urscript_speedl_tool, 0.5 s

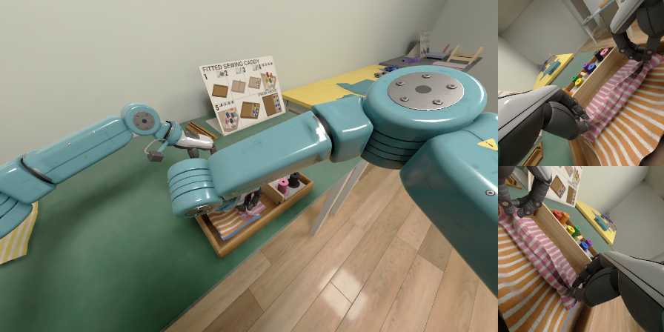R -7 370 255, 7 100 5, 66 -8 75, 0, tips 18 39 124, 22 53 123, 4 47 117. L -133 356 398, 7 100 6, -87 9 -48, 0, tips 17 -42 123, 22 -54 124, 5 -46 117. Base. Head 0 42. Camera 1198, 0 67 74, 100 0 0

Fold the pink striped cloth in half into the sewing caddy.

speedl(in_tool([0.009, -0.053, 0.019, -0.08, 0.00, 0.00]), a=5) # right
rq_move(255) # right
set_thumb([0.000, 0.000, 0.000]) # right
set_index([0.000, 0.000, 0.000]) # right
set_middle([0.000, 0.000, 0.000]) # right
speedl(in_tool([0.012, 0.069, 0.033, 0.05, -0.02, 0.00]), a=5) # left
rq_move(255) # left
set_thumb([0.000, 0.000, 0.000]) # left
set_index([0.000, 0.000, 0.000]) # left
set_middle([0.000, 0.000, 0.000]) # left
set_base([0.000, 0.000, 0.000])
set_head([0.00, 0.00])
